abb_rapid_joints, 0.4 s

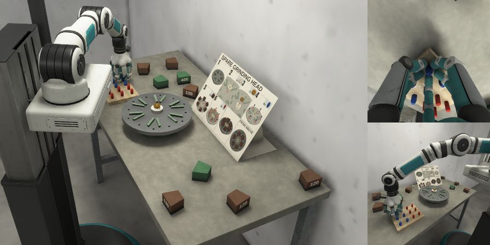R joints -87 84 41 0 55 155, 93 715 40, 0 0 -100, 38 -93 0, 22, tips 0 -19 147, 18 -6 146, 11 15 146, -12 16 146, -18 -6 146. Torso joints 822. Base. Camera 475 -1098 1082, -3 81 -58, 100 5 2
MoveAbsJ [-87.4,83.7,40.6,-0.1,55.4,155.2], vmax, fine, tool0;
g_MoveTo 22.5;
Set_thumb [0.0,-19.0,146.6];
Set_index [18.4,-6.1,145.9];
Set_middle [11.2,15.3,146.2];
Set_ring [-11.6,16.0,146.1];
Set_little [-17.7,-5.6,146.0];
Set_torso [822.0];
Set_base [0.0,0.0,0.0];

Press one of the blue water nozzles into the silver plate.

MoveAbsJ [-87.3,83.9,40.0,-0.1,55.7,155.1], vmax, fine, tool0;
g_MoveTo 0.0;
Set_thumb [0.0,-11.0,146.8];
Set_index [11.9,-3.9,146.7];
Set_middle [6.9,9.5,146.7];
Set_ring [-7.0,10.0,146.9];
Set_little [-10.5,-3.8,146.5];
Set_base [0.0,-0.1,0.0];
